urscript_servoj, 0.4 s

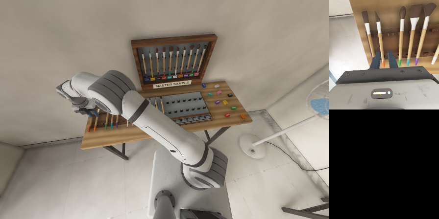R joints -68 51 68 1 61 54, 314 626 60, -1 1 -100, 23 -97 -1, 22. Torso joints 448. Base. Camera -6 156 655, 55 4 -83, 8 -100 0
servoj([-1.1799, 0.8848, 1.1955, 0.0168, 1.0575, 0.9363])
rq_move(203)
set_torso([0.448])
set_base([0.000, 0.000, 0.0000])

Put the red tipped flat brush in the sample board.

servoj([-1.2174, 1.0134, 0.9883, 0.0112, 1.1441, 0.9785])
set_base([0.000, 0.000, -0.0001])
